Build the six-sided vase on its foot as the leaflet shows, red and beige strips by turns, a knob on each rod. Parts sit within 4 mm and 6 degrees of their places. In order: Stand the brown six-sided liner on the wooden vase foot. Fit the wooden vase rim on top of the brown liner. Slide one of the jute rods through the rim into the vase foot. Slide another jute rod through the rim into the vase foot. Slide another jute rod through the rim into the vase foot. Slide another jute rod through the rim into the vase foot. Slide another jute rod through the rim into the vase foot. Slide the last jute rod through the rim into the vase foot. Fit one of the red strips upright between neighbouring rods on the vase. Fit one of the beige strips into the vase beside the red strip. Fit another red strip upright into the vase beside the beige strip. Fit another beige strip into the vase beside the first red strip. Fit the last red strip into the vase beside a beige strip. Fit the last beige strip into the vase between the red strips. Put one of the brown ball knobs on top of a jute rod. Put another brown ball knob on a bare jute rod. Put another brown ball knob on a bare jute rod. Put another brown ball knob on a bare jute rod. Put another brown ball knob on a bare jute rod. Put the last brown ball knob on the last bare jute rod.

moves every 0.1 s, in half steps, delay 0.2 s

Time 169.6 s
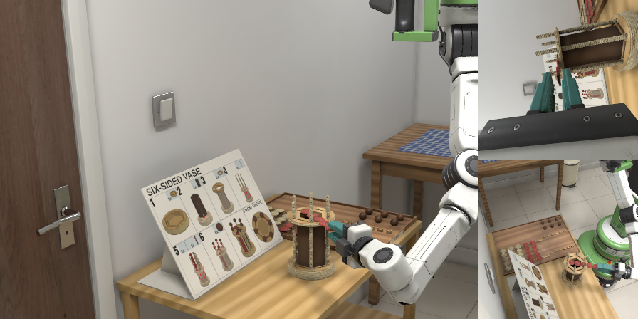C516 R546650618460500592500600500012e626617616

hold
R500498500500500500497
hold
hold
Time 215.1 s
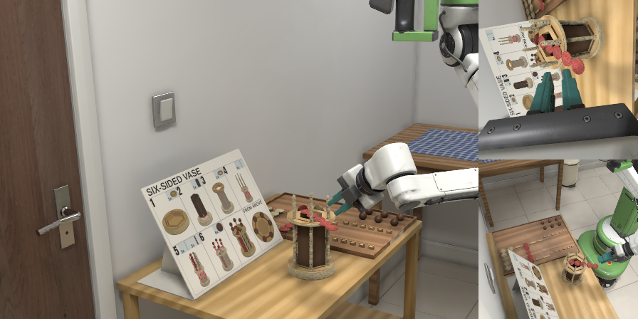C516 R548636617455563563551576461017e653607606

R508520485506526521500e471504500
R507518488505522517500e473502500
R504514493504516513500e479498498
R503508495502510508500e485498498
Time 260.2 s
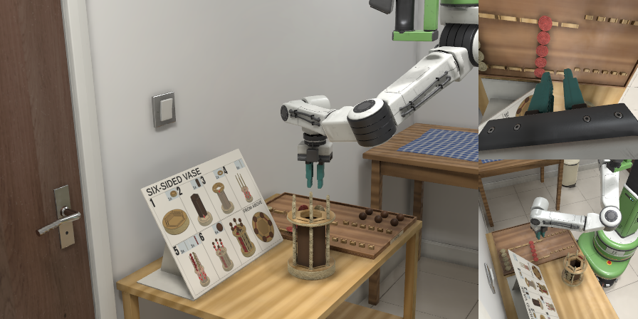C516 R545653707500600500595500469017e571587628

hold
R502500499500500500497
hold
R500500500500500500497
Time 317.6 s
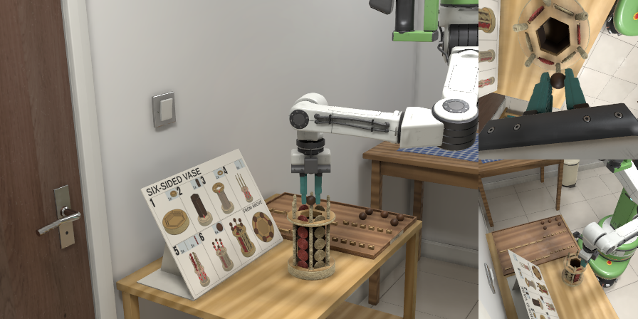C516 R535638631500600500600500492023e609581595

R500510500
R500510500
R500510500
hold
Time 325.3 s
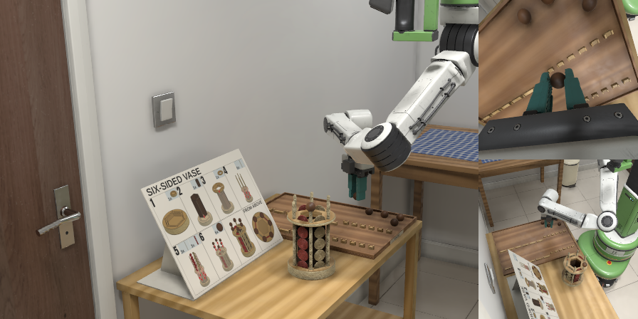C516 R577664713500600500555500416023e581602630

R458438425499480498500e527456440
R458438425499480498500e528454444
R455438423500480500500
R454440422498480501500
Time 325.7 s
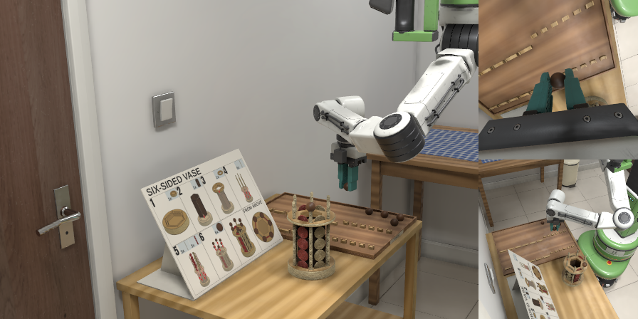C516 R567651696500600500566500425023e586592615

R453442422498480501500
R451448423500480500500
R445458418500480500500e527462465
R443466417500480500500e525464470
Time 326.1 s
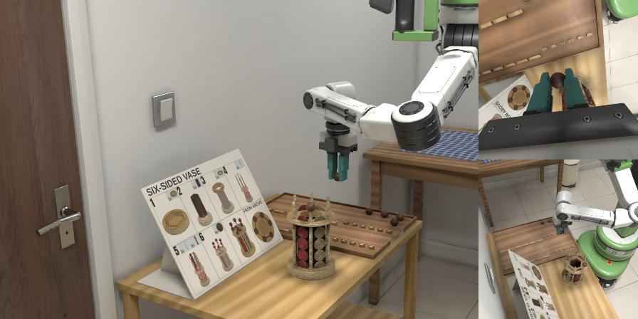C516 R556636678500600500578500437023e594581603

R438478416500478500500e521472477
R434488417500478500500
R433498417498480501500
R431502420498482501500
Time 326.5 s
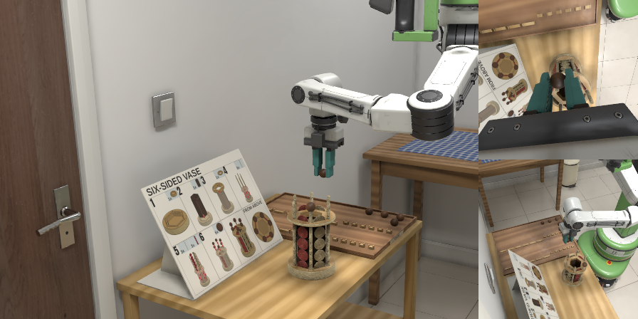C516 R543630660500600501587500450023e599575598

R437504427498482501500e494488500
R447504438501484502500e492488500
R463504457501490502500
R476504474498494501500
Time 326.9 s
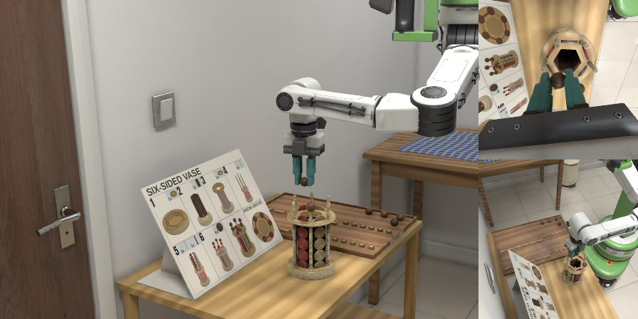C516 R529630643501600500593500463023e598573598

R488500487498496501500
hold
R499500498
hold
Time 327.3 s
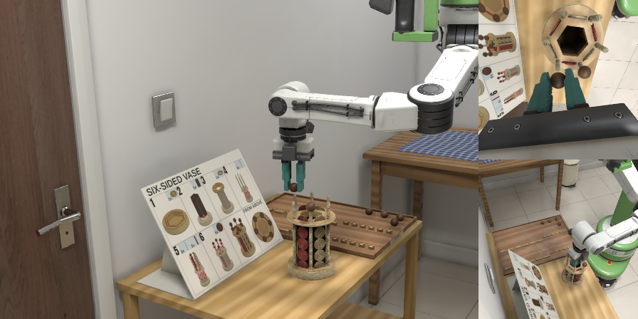C516 R525631638500600500594500467023e597573598

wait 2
R501502502
R501506502
R501510502
R500510500
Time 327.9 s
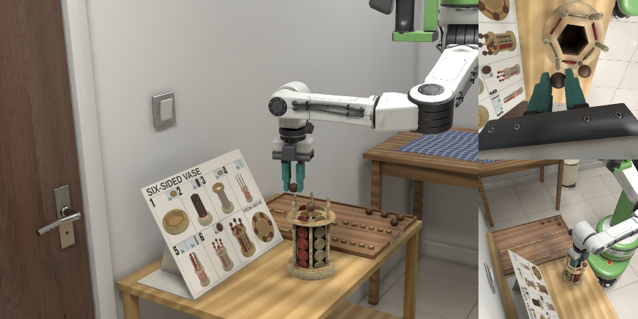C516 R525632638500600500594500467023e597573598

R500510500
R500512500
R500512500
R502510499
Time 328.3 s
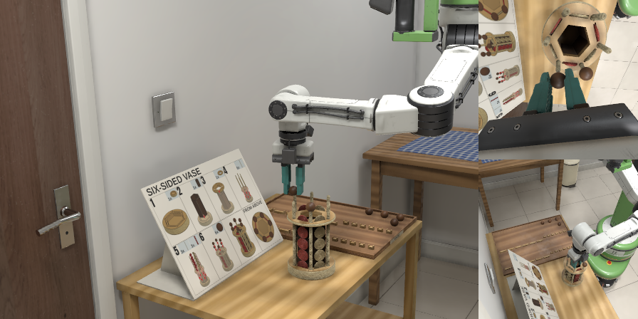C516 R525634638500600500594500467023e597574598

R502510501
R500510500
R500510500
R500512500
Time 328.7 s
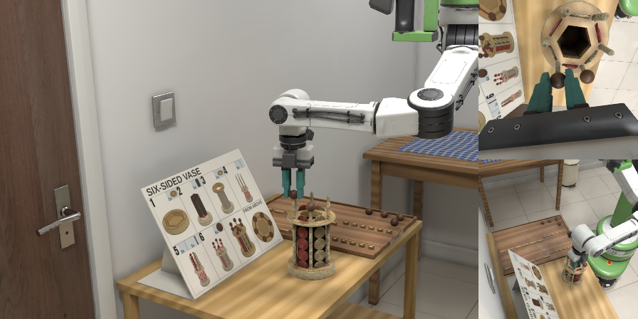C516 R525636638500600500594500467023e597575599

R500512500
R500510500
R501510502
R500510500
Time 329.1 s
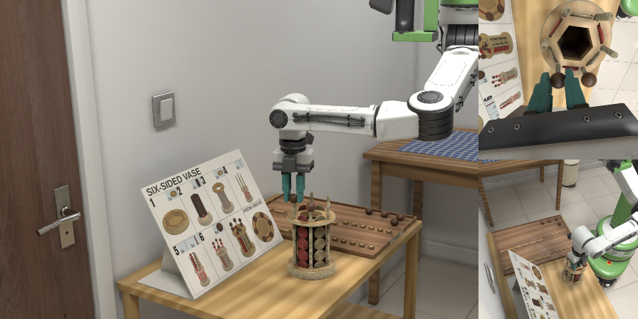C516 R525639638500600500594500467023e597577599

R500510500
R500508500
hold
hold
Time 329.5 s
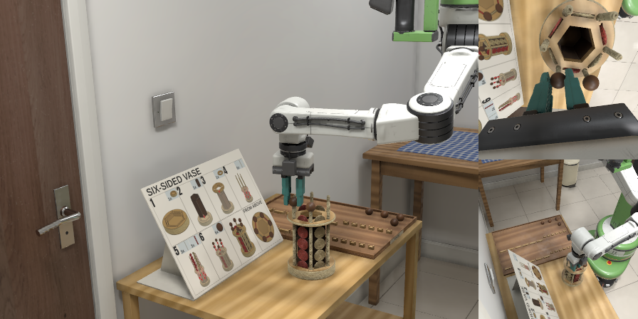C516 R525641638500600500594500467023e597578600

hold
R502498499500500500509
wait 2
R500500500
hold
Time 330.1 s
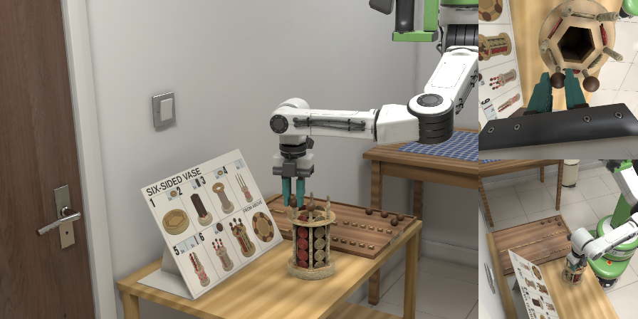C516 R525641638500600500594500467023e598578600

hold
R500492500
R500474500e496480495
R506456507500502500500
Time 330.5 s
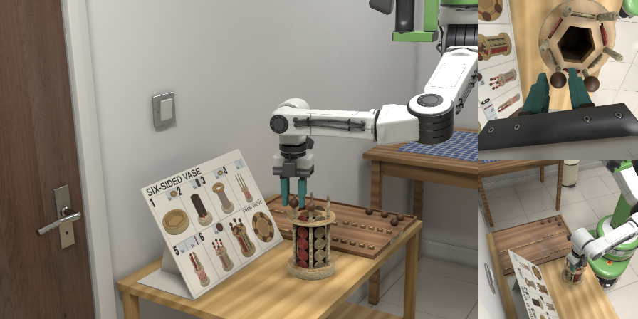C516 R525641638500600500594500467032e598578600

R522442519500506500500
R543446533500510500503
R567468551500514500500
R582492568500520500500e524504489
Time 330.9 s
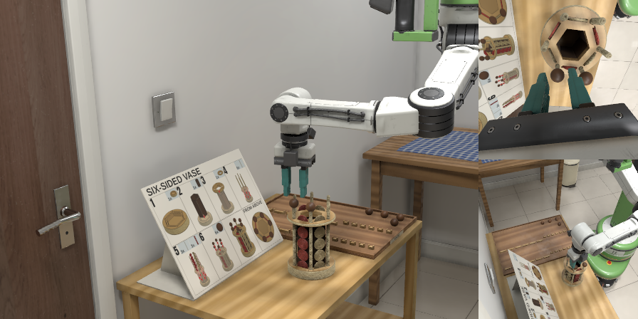C516 R528632641500600500593500464032e599573597

R588502573500522500500e519506493
R587502571499520498503e510512499
R588506573501520498500e507518502
R588512573501522498500e502520506
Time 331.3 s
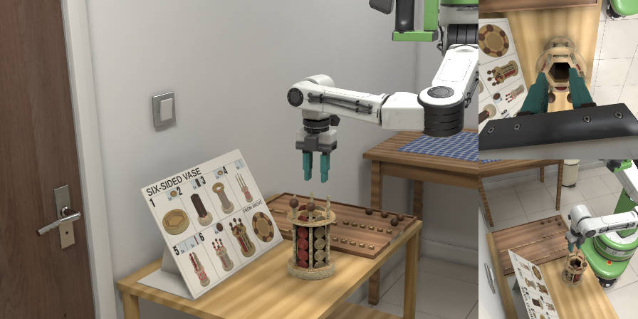C516 R545630655499600499587500452035e603575596

R586522573500522500500e495524512
R581532572500522500500e487532520
R577540572501522498500e482538524
R574548570501522498500e480544531
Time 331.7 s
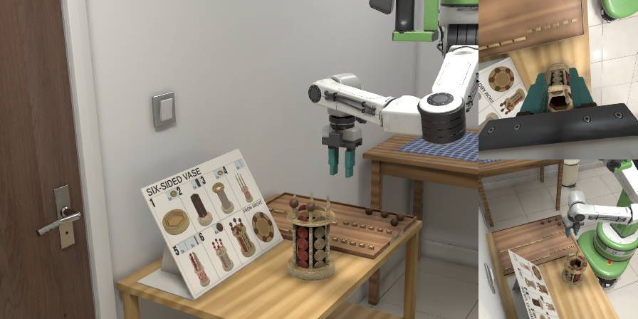C516 R563633670499600499579500438035e602580598

R572556569500522500500e479546535
R569560567500520500500e475548543
R567560566502520499500
R567560566502520499500
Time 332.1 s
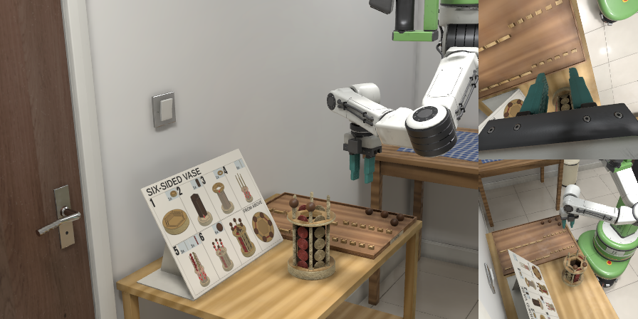C516 R579644685500600500568500426035e597590606

R567560566500522500500
R567562566500522500500
R566564564500520500500
R561566559500518500500
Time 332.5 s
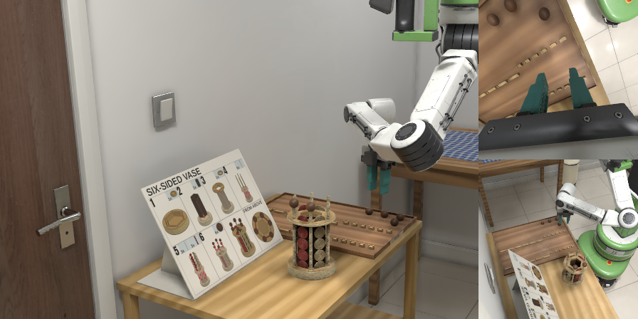C516 R593658699500600500555500417035e593602618

R549568546500514500500
R532564532502510499500
R518550518
R506532507500502500500
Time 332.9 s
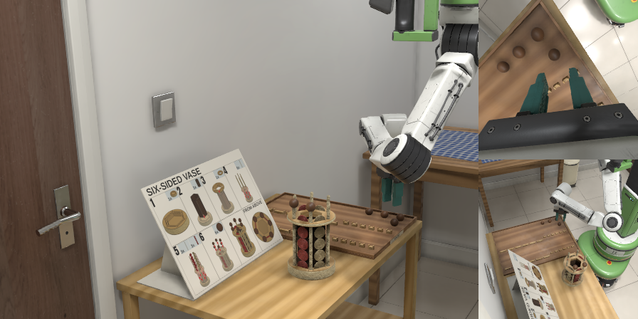C516 R605672710500600500545500411035e592611629

hold
R500502500
hold
hold
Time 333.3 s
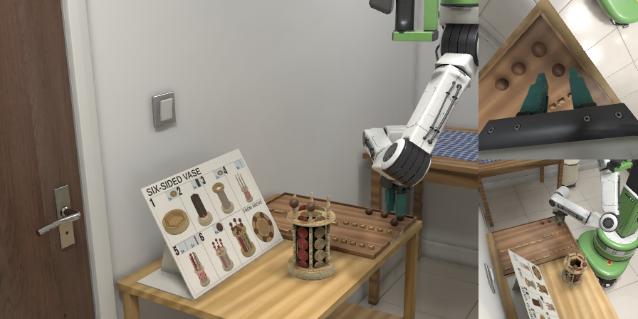C516 R606678712500600500543500410035e593613630

R500512500
R499526498
R499532498
R500528500
R500524500
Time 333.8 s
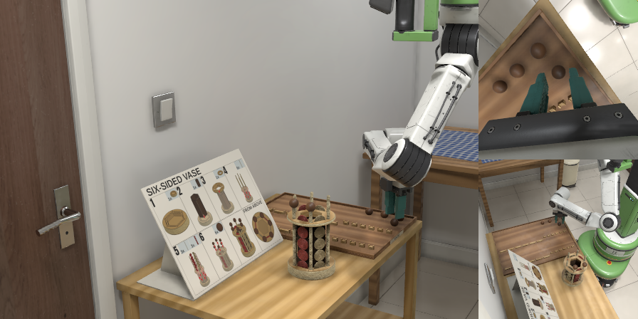C516 R606682712500600500543500410035e593613630

R502518499
R500510500
hold
R500500500
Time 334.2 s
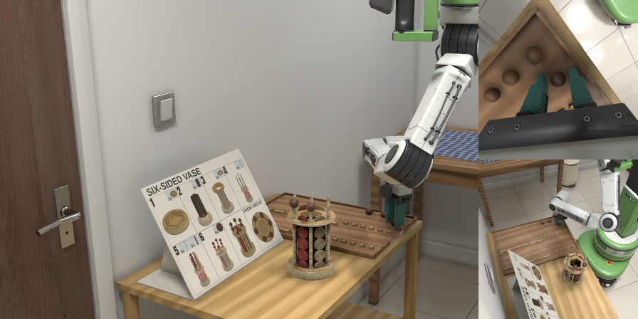C516 R606687712500600500543500410035e594614631

R500500500500500500497
hold
hold
R500498500500500500497
hold
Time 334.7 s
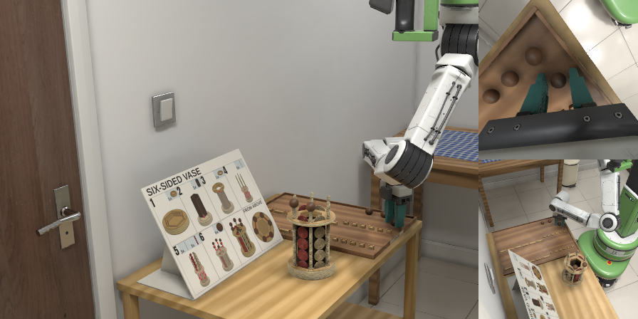C516 R606687712500600500543500410032e594614631

R502500499500500500497
hold
R500500500500500500497
hold
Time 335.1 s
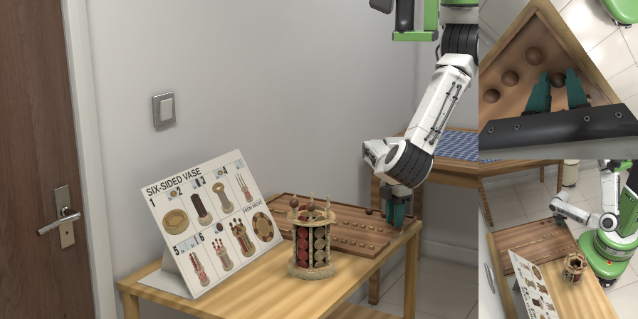C516 R606687712500600500543500410027e594614630

R500500500500500500497
hold
R500498500500500500497
R500496500
R500480500
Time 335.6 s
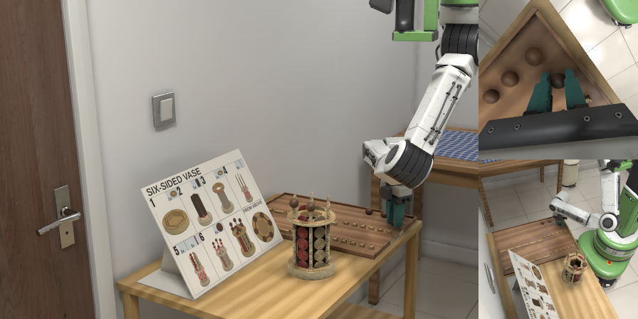C516 R606687712500600500543500410023e594614631

R499462498500500500497
R488440489500496500500e487480485
R476426476500492500500e487468470
R459424458500486500500
